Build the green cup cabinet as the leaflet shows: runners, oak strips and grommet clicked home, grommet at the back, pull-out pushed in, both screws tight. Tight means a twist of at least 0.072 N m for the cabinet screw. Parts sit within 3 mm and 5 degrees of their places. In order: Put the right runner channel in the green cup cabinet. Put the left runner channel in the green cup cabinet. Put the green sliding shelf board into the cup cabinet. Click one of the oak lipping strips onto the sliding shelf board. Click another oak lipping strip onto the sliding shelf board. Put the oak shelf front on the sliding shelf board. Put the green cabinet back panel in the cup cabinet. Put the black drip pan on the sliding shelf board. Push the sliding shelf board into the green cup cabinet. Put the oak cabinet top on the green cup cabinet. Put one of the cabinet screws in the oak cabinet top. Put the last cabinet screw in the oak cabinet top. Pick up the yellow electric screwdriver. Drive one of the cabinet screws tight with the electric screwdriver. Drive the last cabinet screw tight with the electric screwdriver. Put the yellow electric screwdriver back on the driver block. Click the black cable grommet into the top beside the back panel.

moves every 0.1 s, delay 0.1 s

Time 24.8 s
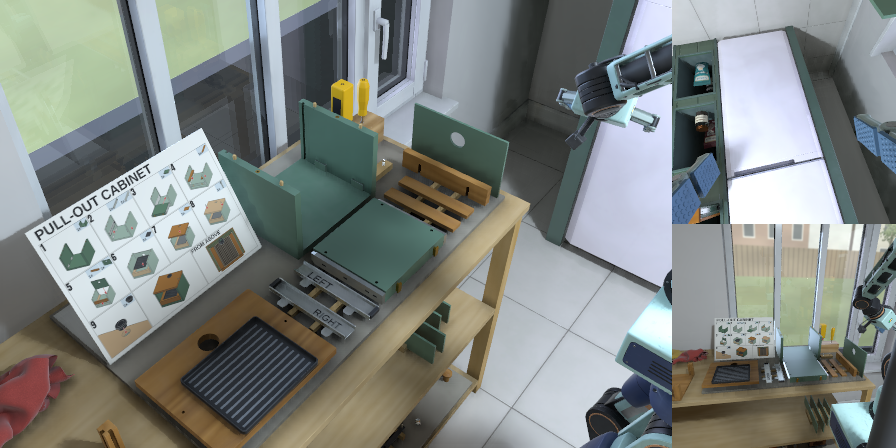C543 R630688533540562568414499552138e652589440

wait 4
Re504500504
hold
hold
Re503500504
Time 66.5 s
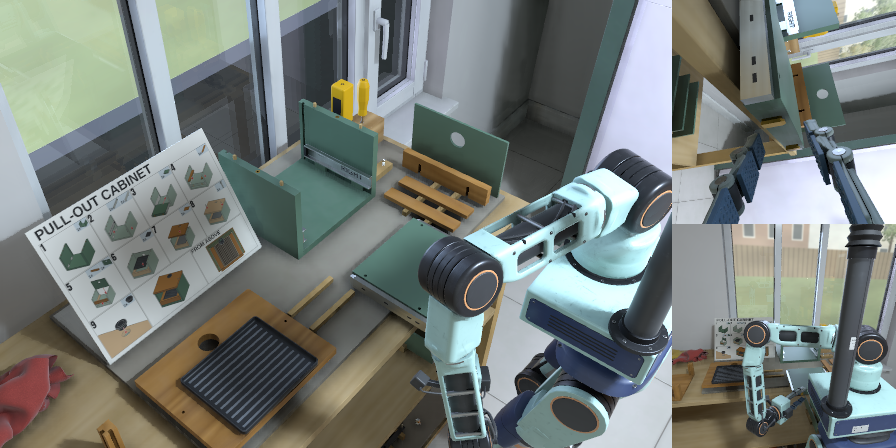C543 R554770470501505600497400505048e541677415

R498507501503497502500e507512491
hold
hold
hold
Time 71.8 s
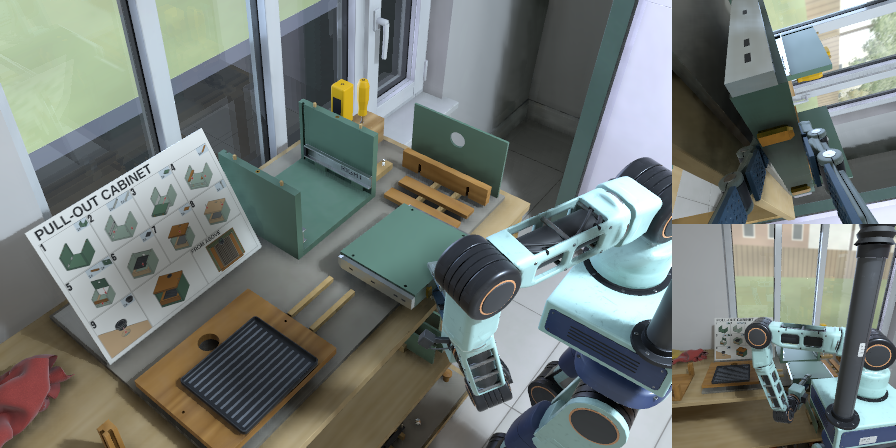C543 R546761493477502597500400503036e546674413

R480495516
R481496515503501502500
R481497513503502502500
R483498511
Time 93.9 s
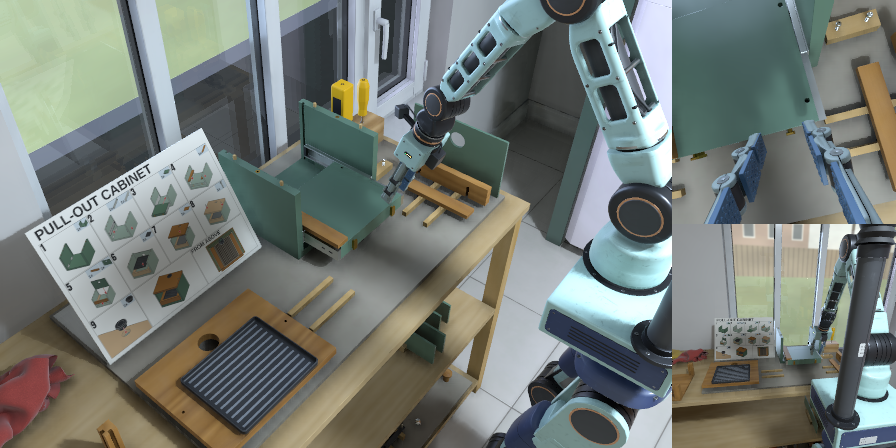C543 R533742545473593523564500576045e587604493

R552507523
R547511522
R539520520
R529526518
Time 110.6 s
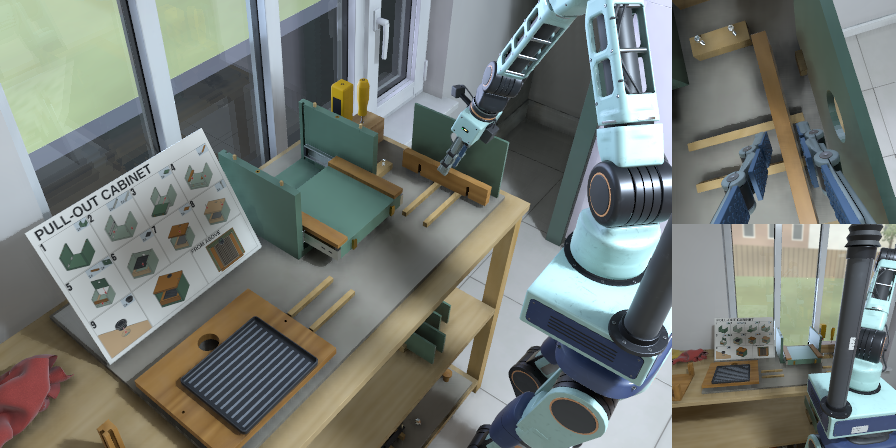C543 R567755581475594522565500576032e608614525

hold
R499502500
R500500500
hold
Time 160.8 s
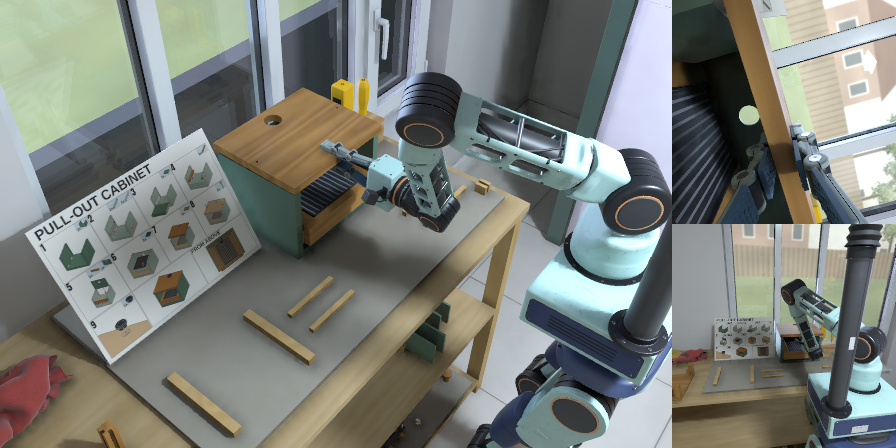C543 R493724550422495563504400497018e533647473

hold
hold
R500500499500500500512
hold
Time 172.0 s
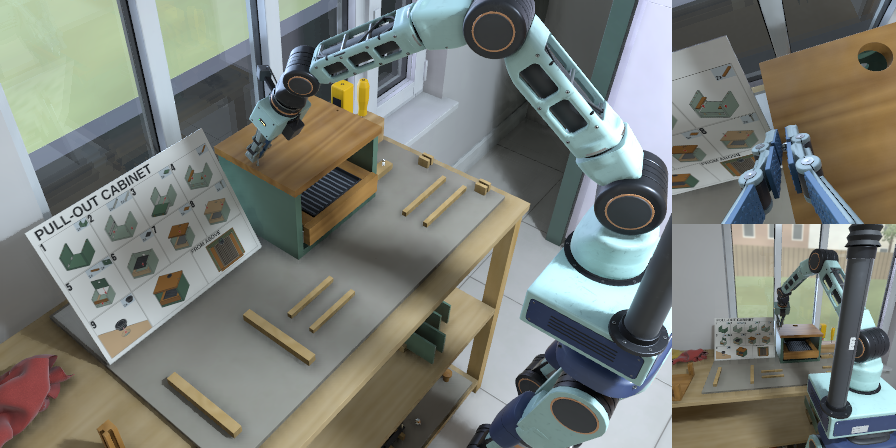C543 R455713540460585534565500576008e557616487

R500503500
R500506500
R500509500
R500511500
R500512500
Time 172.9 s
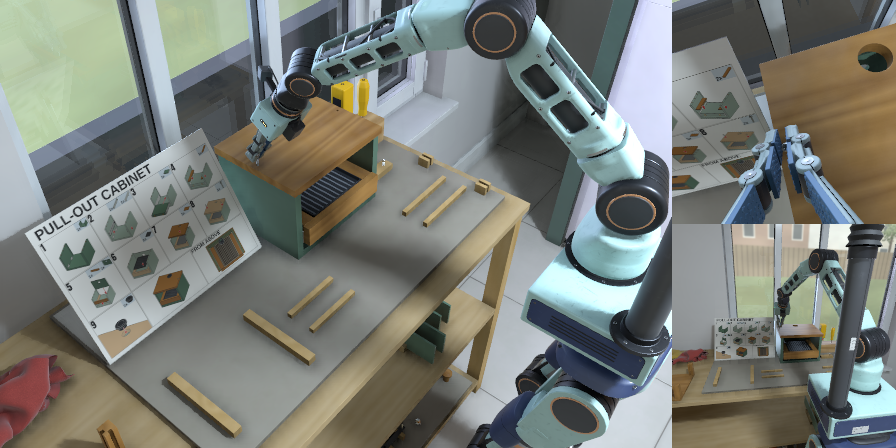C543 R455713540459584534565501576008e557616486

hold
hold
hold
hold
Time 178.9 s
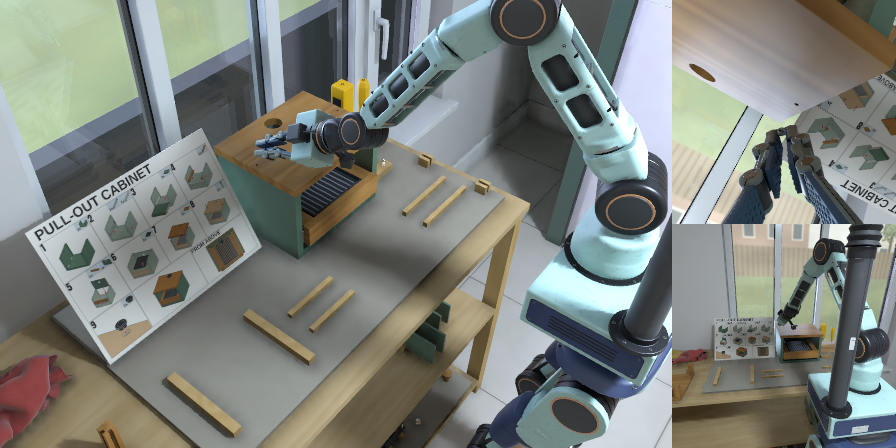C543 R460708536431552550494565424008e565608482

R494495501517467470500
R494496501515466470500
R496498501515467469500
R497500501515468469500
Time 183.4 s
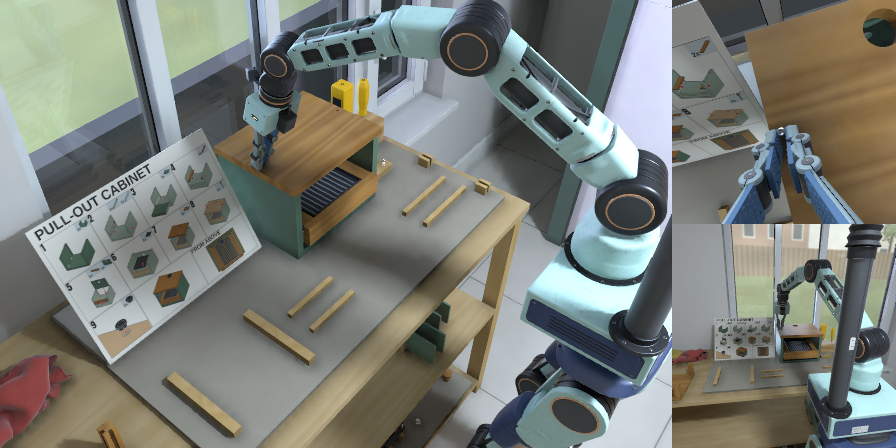C543 R457717539476595520565501576008e550624490

hold
hold
hold
hold
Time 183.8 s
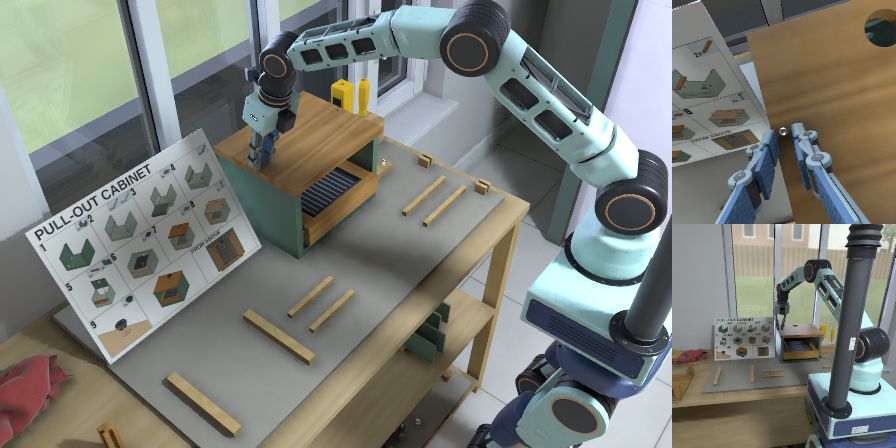C543 R457717539476595520565501576021e550625489

hold
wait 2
R501499500
R503494500
R510488503501499501500
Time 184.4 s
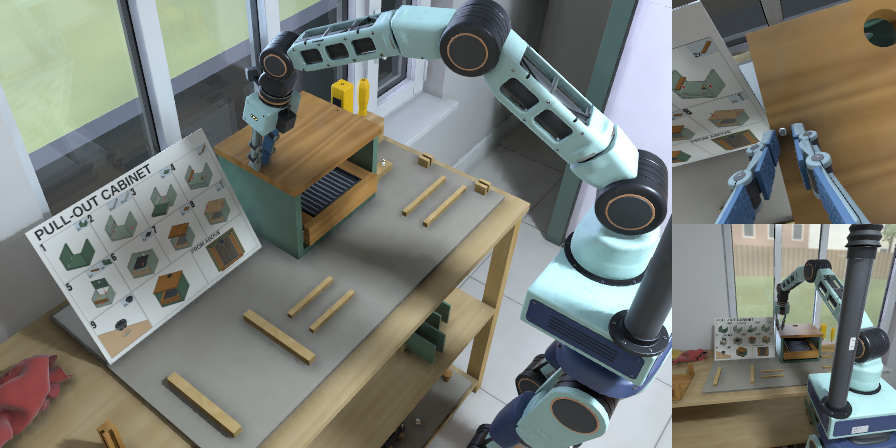C543 R457717539476595520565501576021e550624489

R519485507502499501500
R533489515503499502500
R544496522504498503500
R551500528505498504500
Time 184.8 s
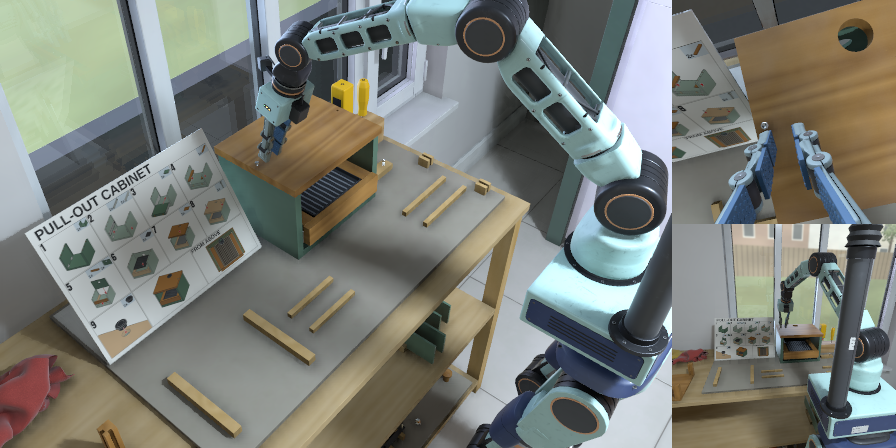C543 R465712542474594522564500577022e557616489

R553502529505498503500
R552503528505498503500
R552503529505498503500
R552503530504499503500
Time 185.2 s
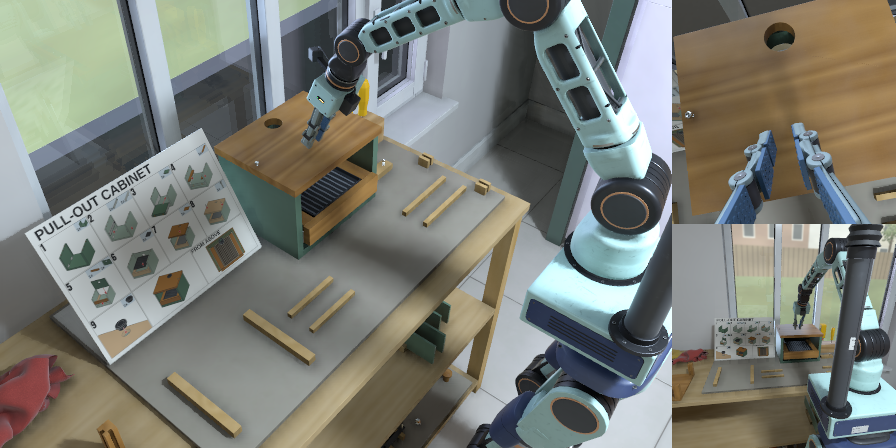C543 R488713554467590528561497579022e573605491

R551504532503500503500
R549506534502501504500
R549507536501502504500
R549507535501502504500
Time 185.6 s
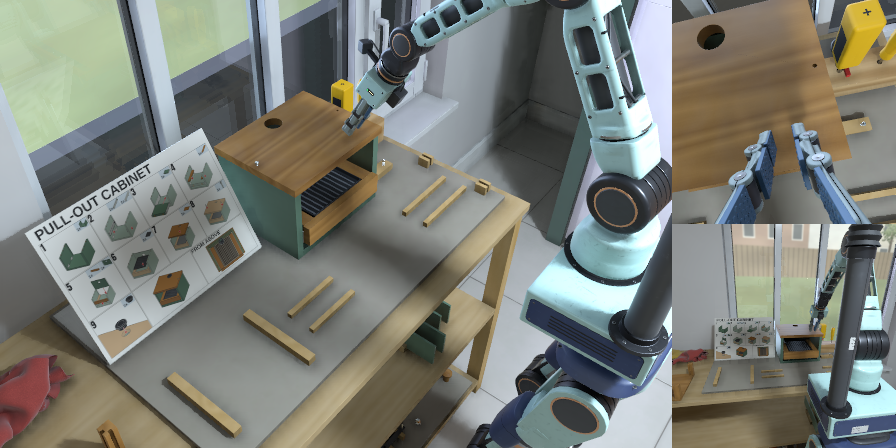C543 R510715568462586533561496579022e587601497

R547508535501502504500
R542511533501502504500
R535517531501502503500
R521528524501502502500
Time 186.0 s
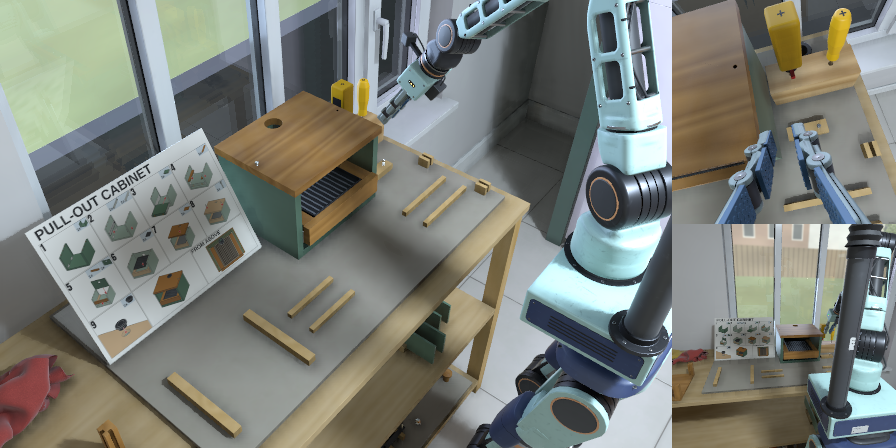C543 R530718583458584535563499577022e602602508

R507539518
R498547514500500501500
R494549511
R493548510
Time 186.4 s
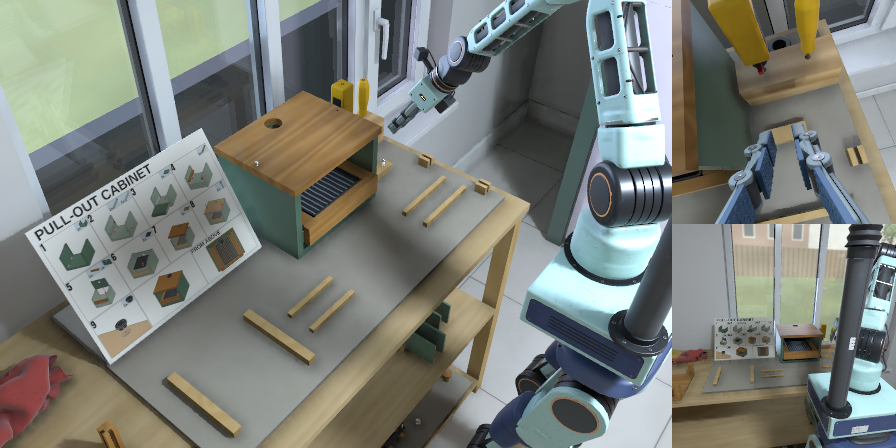C543 R535734592457583536564500577022e606612523

R493544509
R495533507
R497521504
R499510502
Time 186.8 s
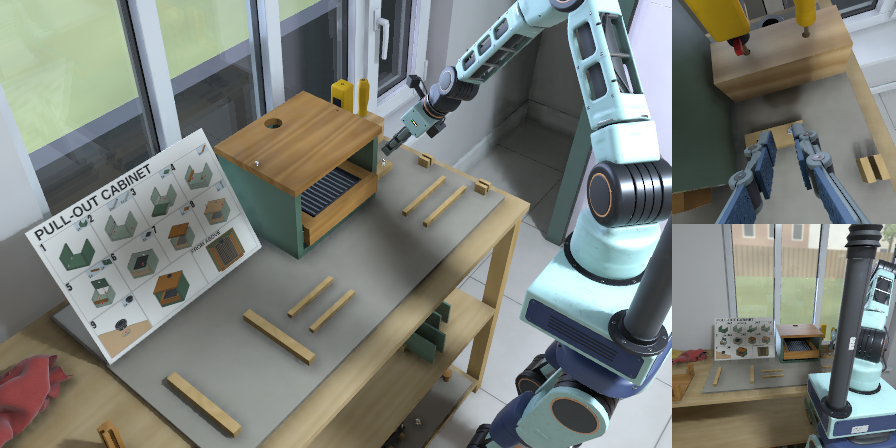C543 R533753596457583536564500577022e603625535

R500503500
hold
R500500500
R499501501
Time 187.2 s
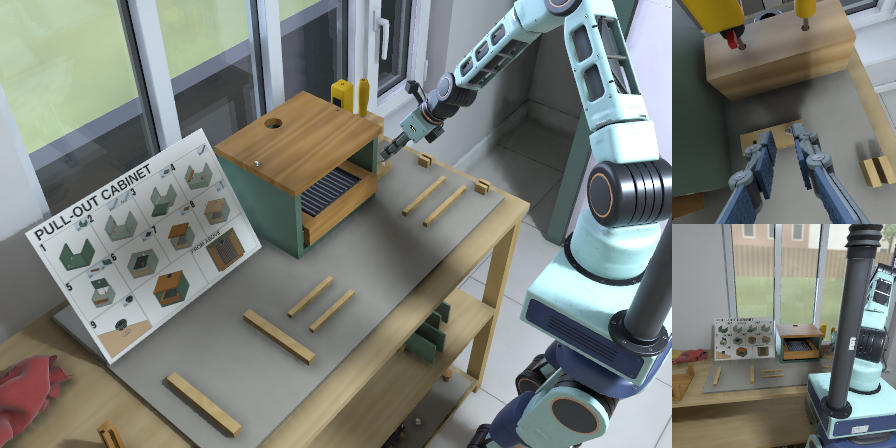C543 R532755596457582536564500577022e602628536

R498505502
R496509504500501499500
R494514507
R492517508
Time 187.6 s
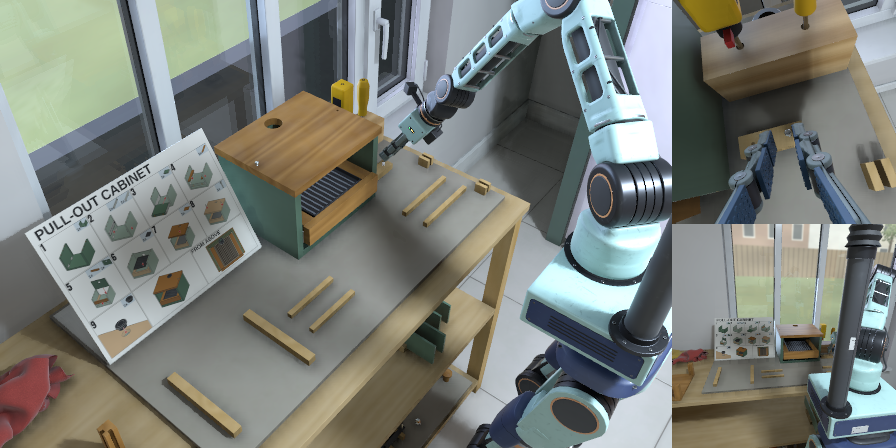C543 R532757598457583537565500576022e600629537

R495515507
R495510504
R497506502
R499503501
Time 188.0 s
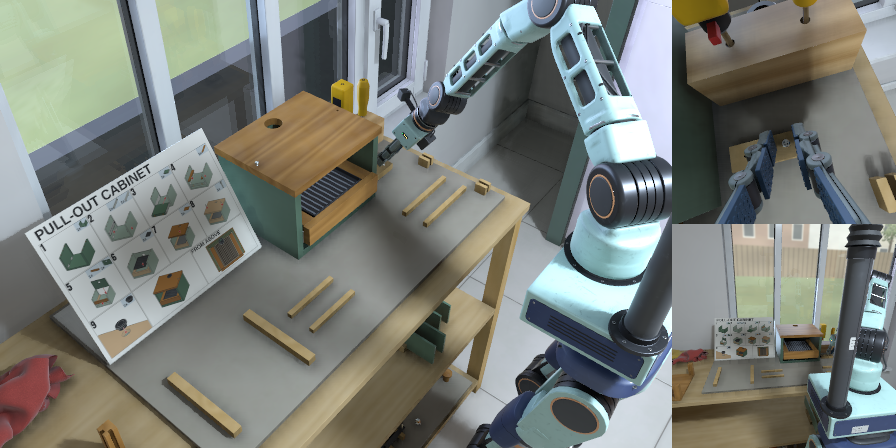C543 R529763600458583537565499576022e597635540

hold
R499500501
hold
R500500500
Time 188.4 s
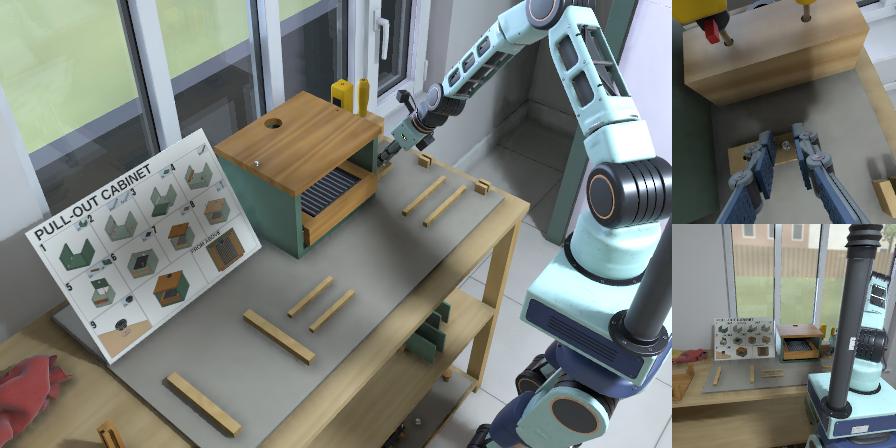C543 R528764601458583537565499576022e597636540

hold
hold
R500500500500500500478
hold
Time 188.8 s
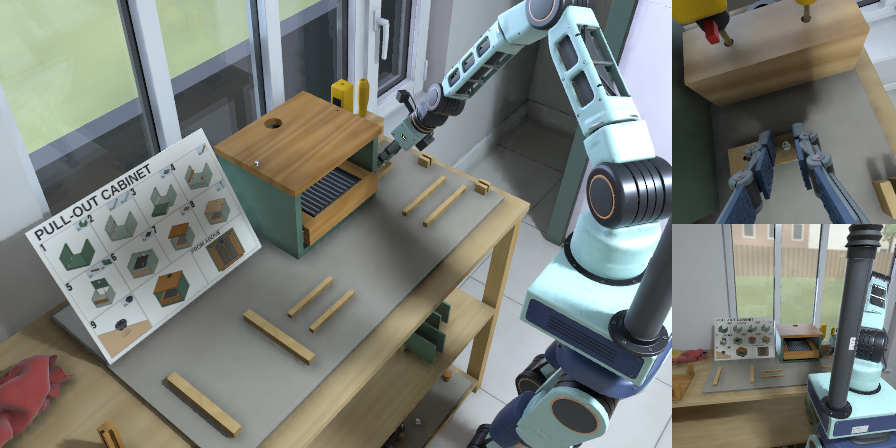C543 R528764601458583537565499576022e597636540

hold
hold
hold
hold
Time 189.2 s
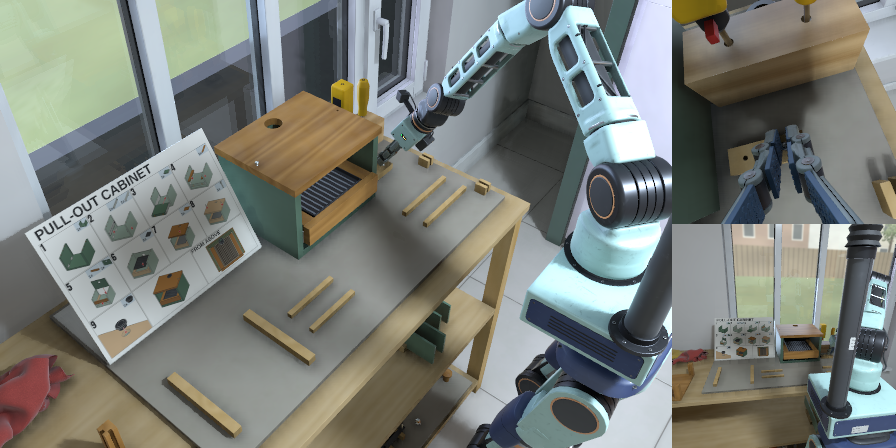C543 R528764601458583537565499576008e597636540

hold
hold
R500497500
R501492499
R502481498
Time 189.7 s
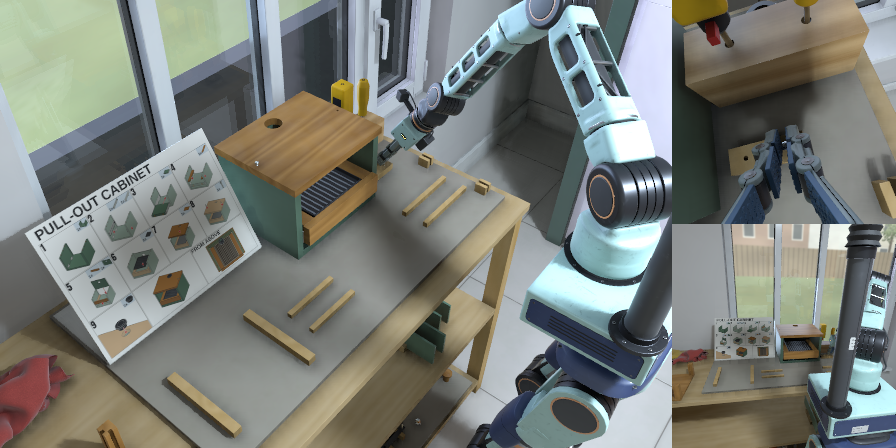C543 R528763601458583537565499576008e597635540

R503470496
R502458495
R500449493
R496444492
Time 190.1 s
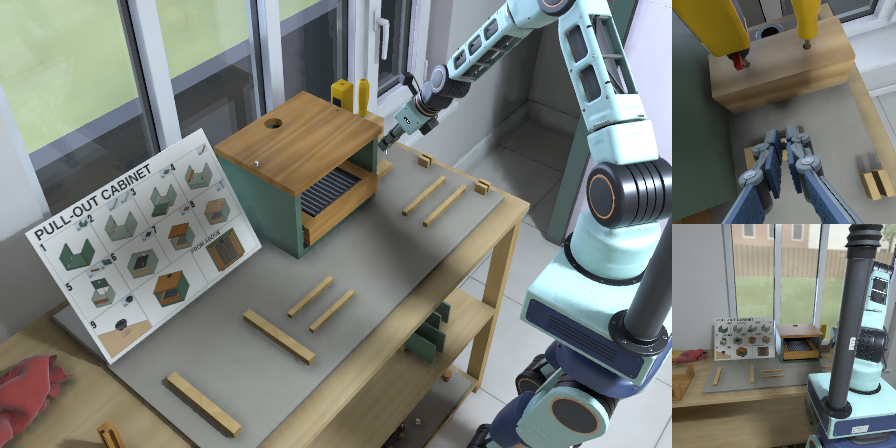C543 R529748599458583537565499576008e598626534

R493444492
R488445495499500499500
R481447496498500498500
R472454499498499498500
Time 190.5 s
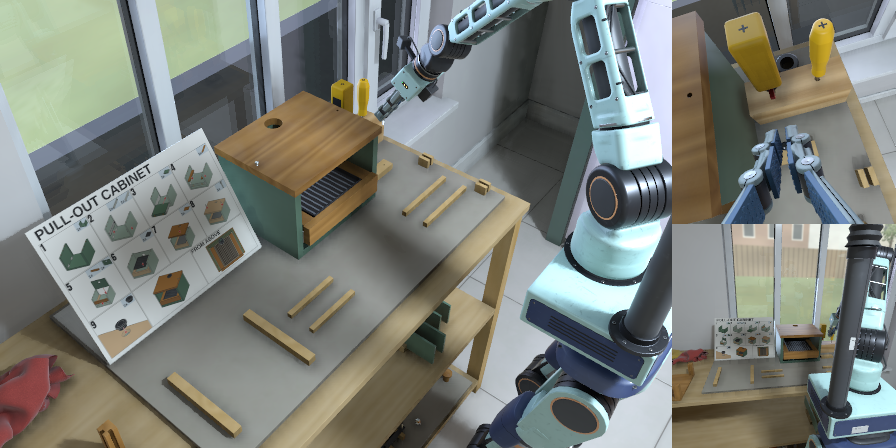C543 R526724596458583536565500576008e598611519

R464461501499499498500
R462473499499500498500
R464486496
R467498493
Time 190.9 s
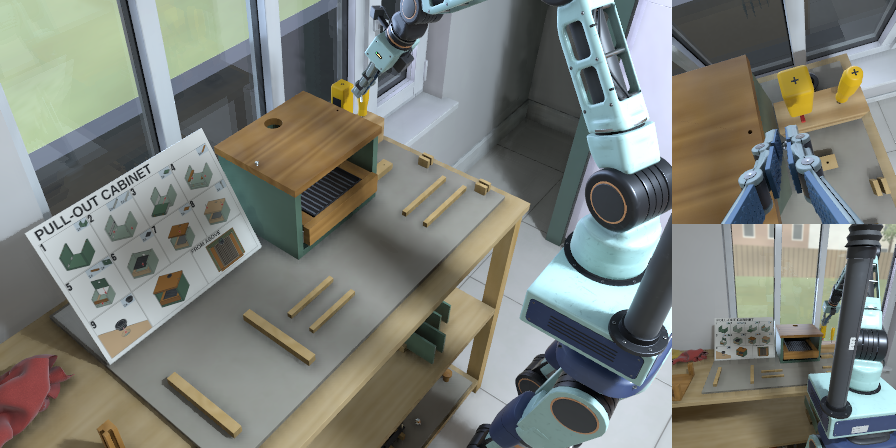C543 R511709595460585534565500576008e588608511

R472505492500500500500
R479505493
R487503496
R494501498
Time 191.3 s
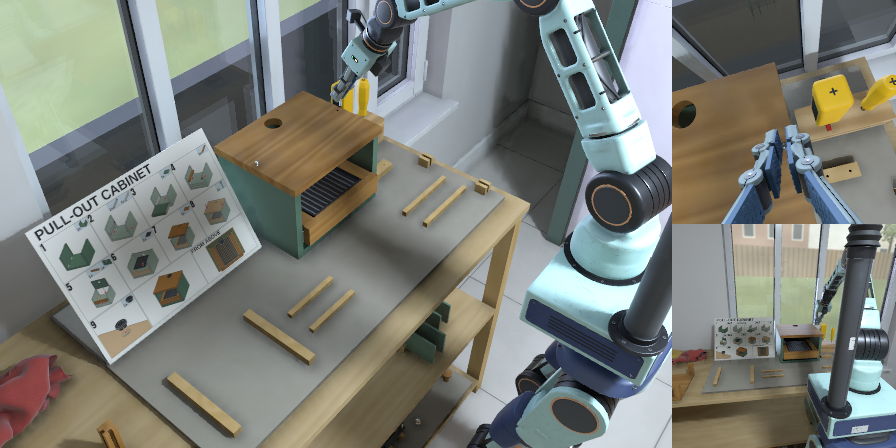C543 R499710592461585534565499576008e580611510

hold
R500500500
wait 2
R501502498
R503504497
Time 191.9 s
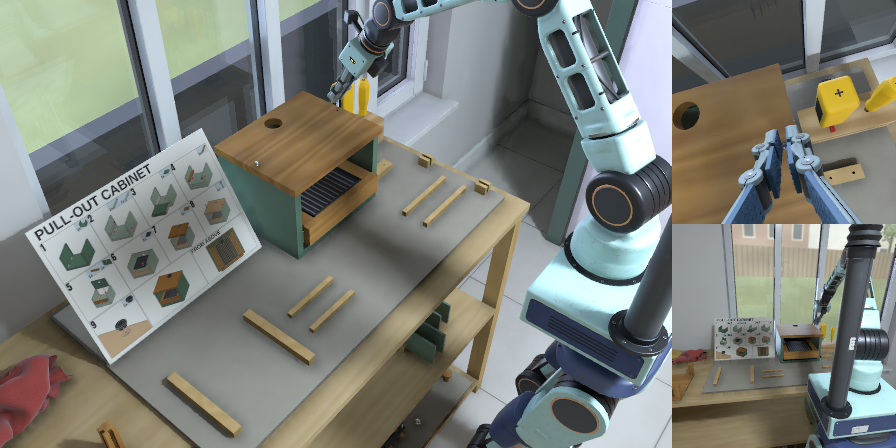C543 R499711592460585534565500576008e579612510

R502504498
R501503499
R499503500
R498502501
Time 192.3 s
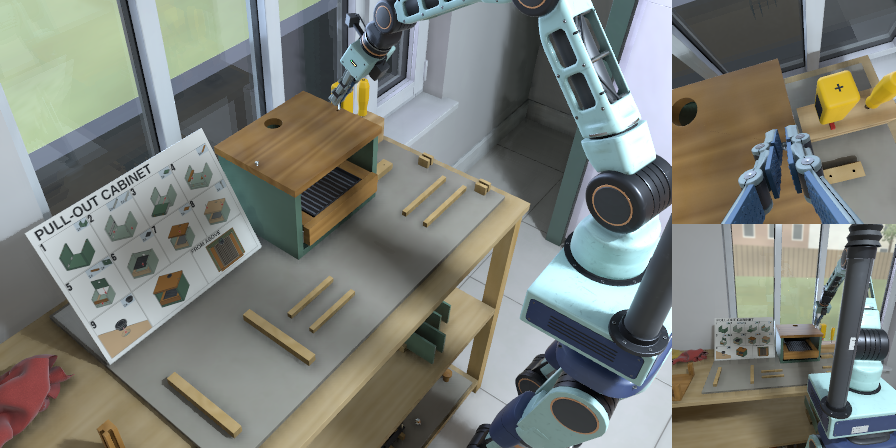C543 R499712591460585534565500576008e579611510

R498502502
R498503502
R499503501
R499503500
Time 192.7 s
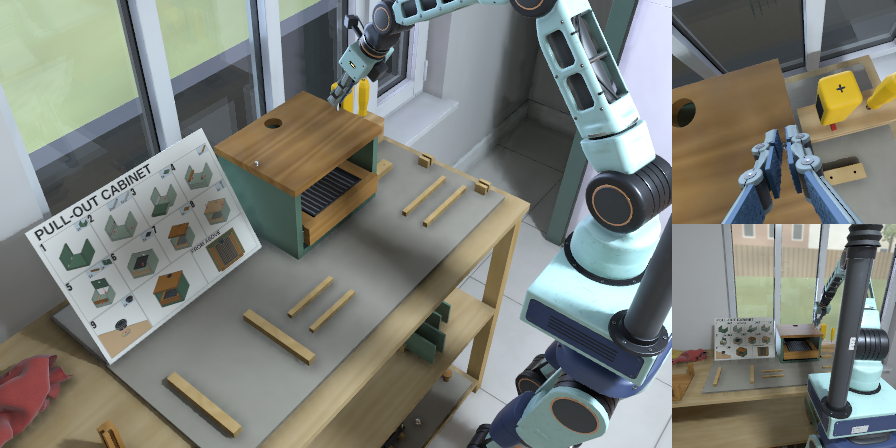C543 R499713592460585534565500576008e579612511

R500504500
R500503500
R501502500
hold
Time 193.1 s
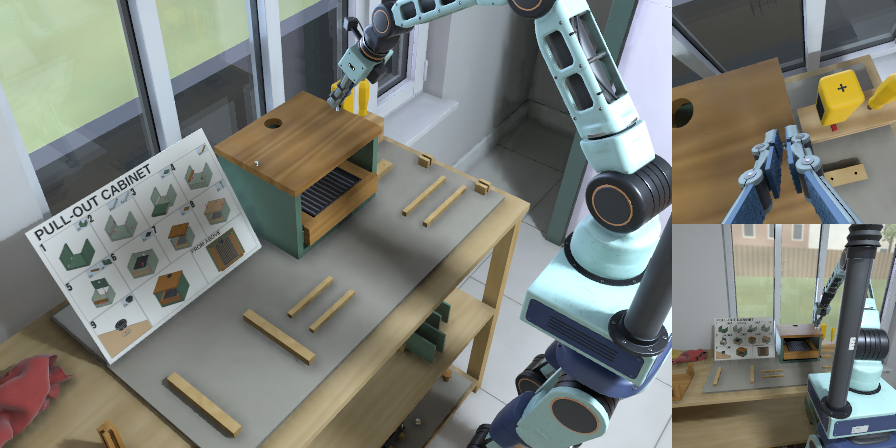C543 R498714592460585534565500576008e578613511

hold
hold
R500503500
R500506500
R500507500
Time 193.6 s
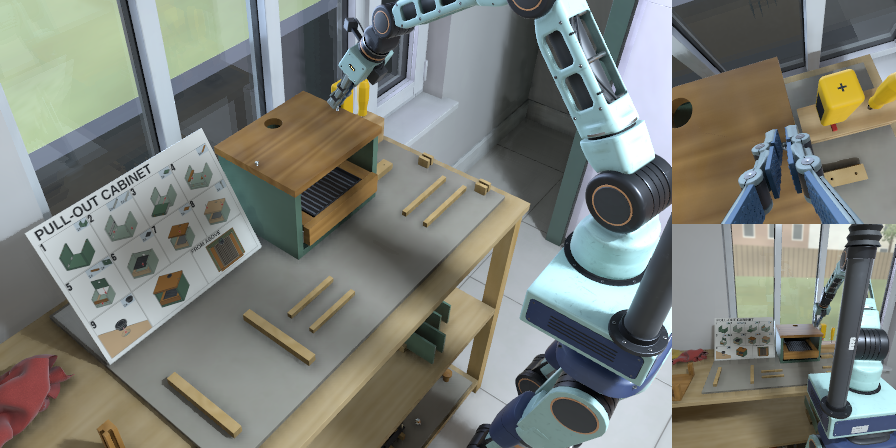C543 R499715592460585534565500576008e578613511

R500506499
hold
R500502500
hold
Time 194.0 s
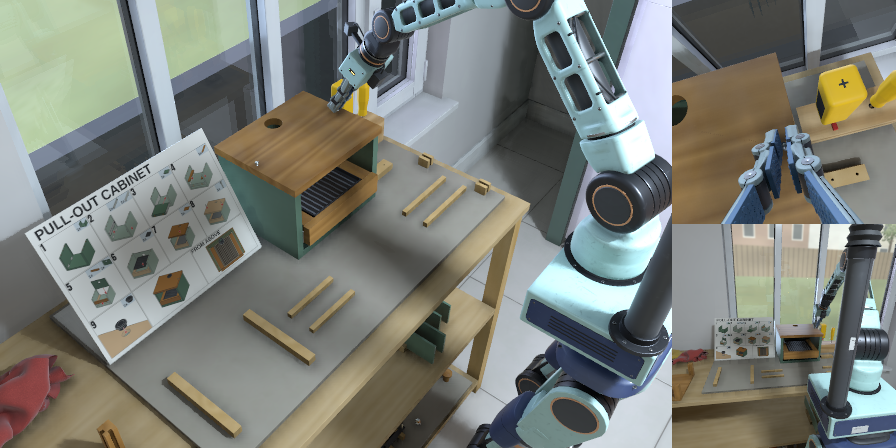C543 R499717592460585534565499576008e578614512

hold
R500502500500500500514
hold
hold
hold
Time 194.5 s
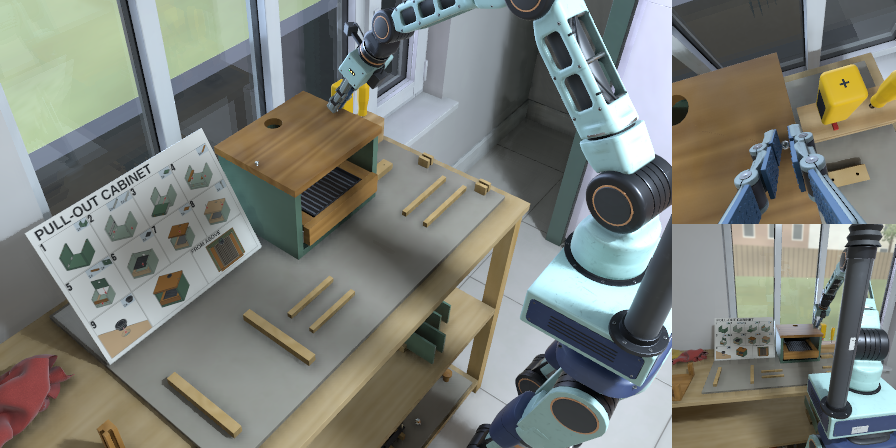C543 R498717592460585534565499576019e578614512

hold
hold
hold
hold
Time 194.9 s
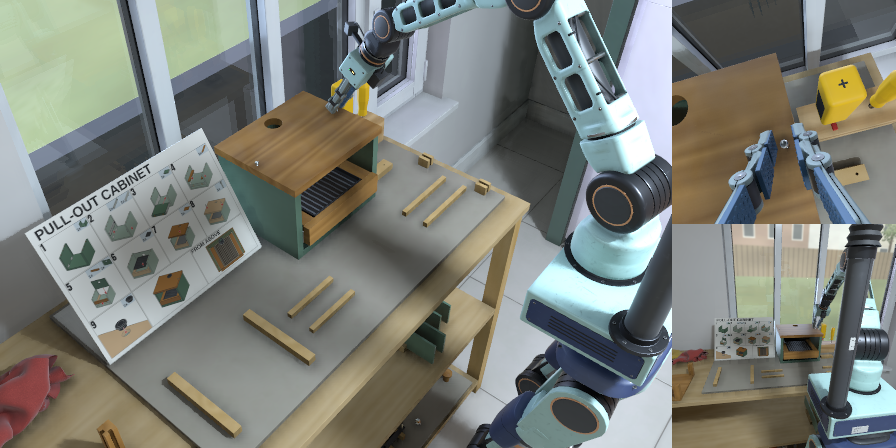C543 R499717592460585534565499576022e578614512

R500501500
R500498500
R499498501
R497497502
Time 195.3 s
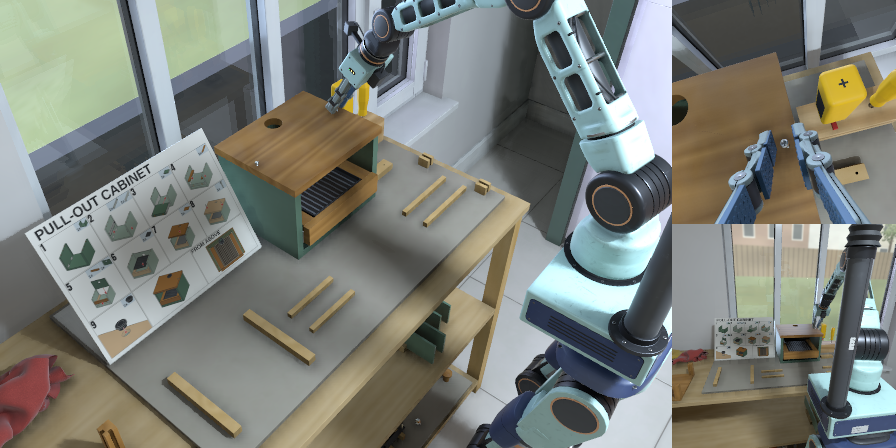C543 R499717592460585534565499576022e578614512

hold
hold
hold
R500500500500500500478
hold
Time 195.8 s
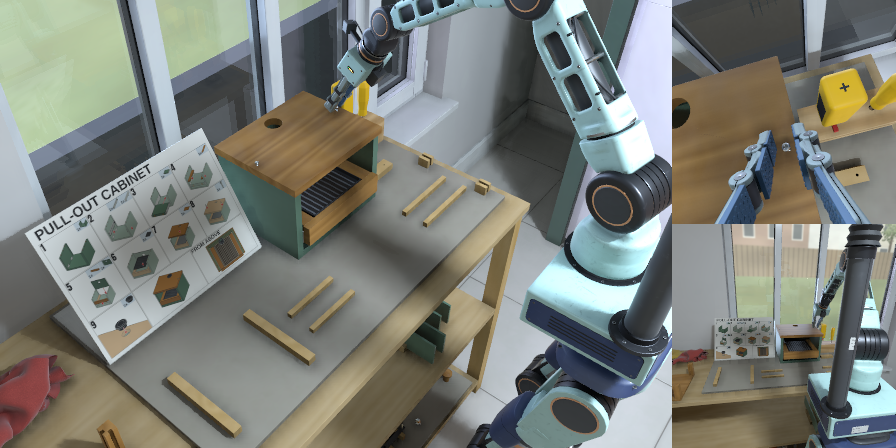C543 R498716592460585534565499576022e578614512

hold
hold
hold
hold
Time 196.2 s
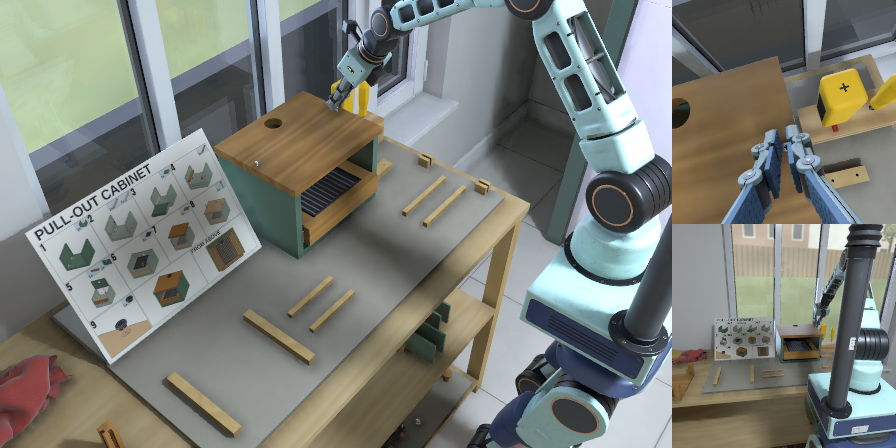C543 R498716592460585534565499576008e577614512

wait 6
R500501500
R500502500
R500503500
R500504501
hold
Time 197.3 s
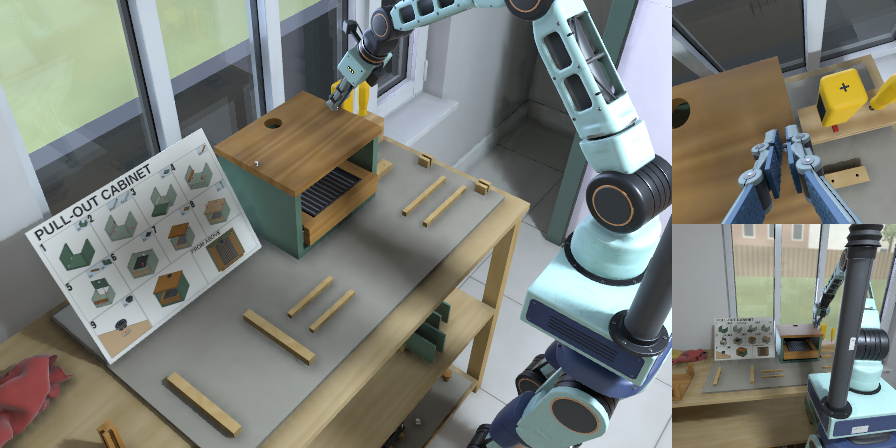C543 R498716592460585534565499576008e577614512

hold
R499504500500500500514
hold
hold
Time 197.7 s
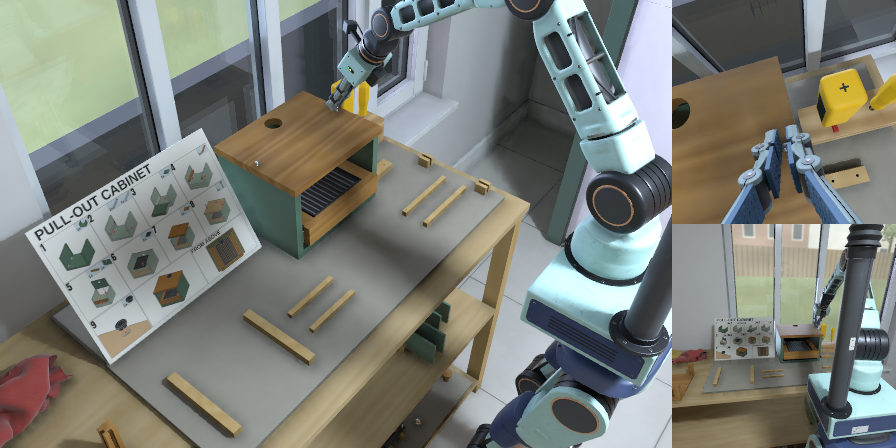C543 R498717592460585534565499576011e577614512

hold
hold
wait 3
R500499501
R500498501500500500478
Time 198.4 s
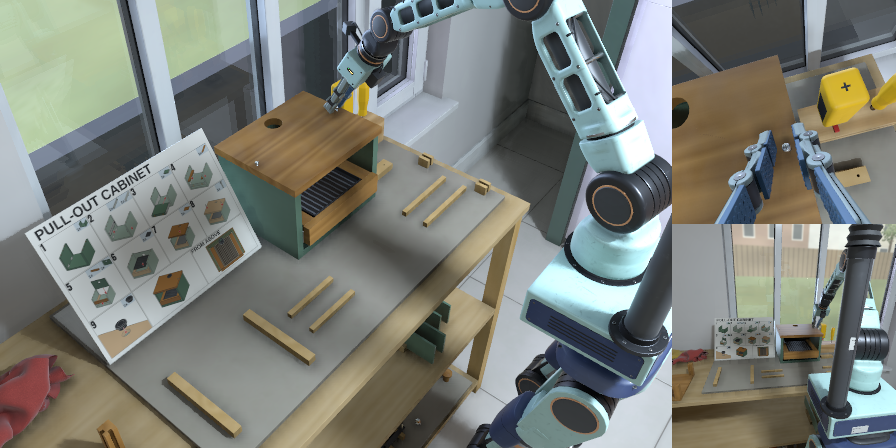C543 R498717592460585534565499576022e577614512

R500497500
hold
hold
hold
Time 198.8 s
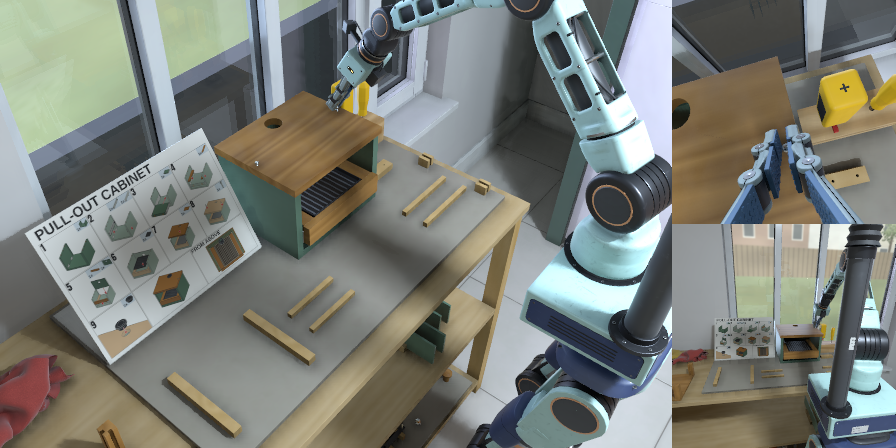C543 R498716592460585534565499576009e577614512

hold
hold
hold
hold
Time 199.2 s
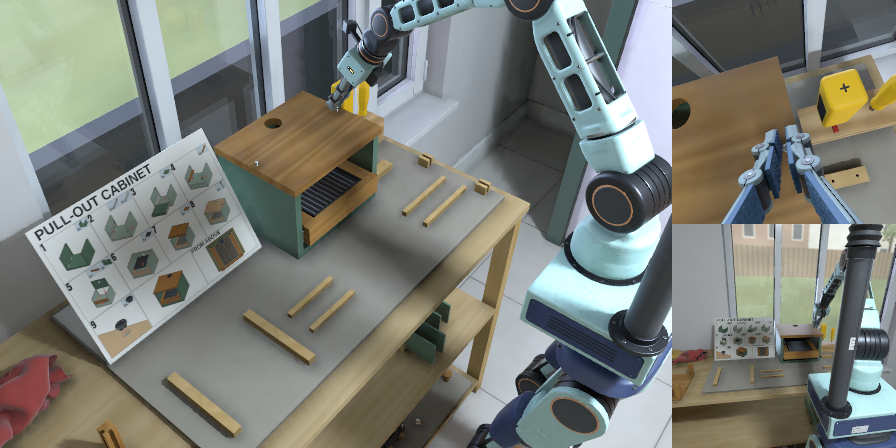C543 R498716592460585534565499576008e578614512

R500499500
hold
R500498500
R500498500
